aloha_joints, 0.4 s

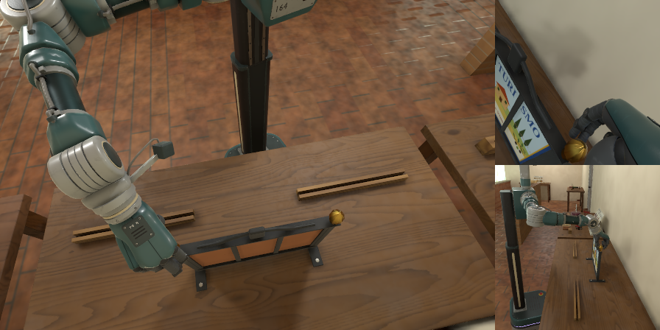R joints 102 94 -110 96 93 -46 -8, 473 -490 276, -1 -1 -100, 99 15 -1, 32, tips 15 24 125, 24 70 126, 6 70 126, -10 40 65, -21 39 60. Torso joints 787. Base. Camera 639 -394 775, -45 21 -87, 48 88 -3
[1.781, 1.644, -1.920, 1.678, 1.619, -0.805, -0.148, 0.33, 0.015, 0.024, 0.125, 0.024, 0.070, 0.126, 0.006, 0.070, 0.126, -0.010, 0.040, 0.065, -0.021, 0.039, 0.060, 0.787, 0.000, 0.000, 0.000]

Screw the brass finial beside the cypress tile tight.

[1.733, 1.492, -1.929, 1.339, 2.234, -1.084, -1.206, 0.33, 0.015, 0.024, 0.125, 0.024, 0.070, 0.125, 0.006, 0.070, 0.126, -0.010, 0.041, 0.066, -0.021, 0.039, 0.060, 0.793, 0.000, 0.000, 0.000]
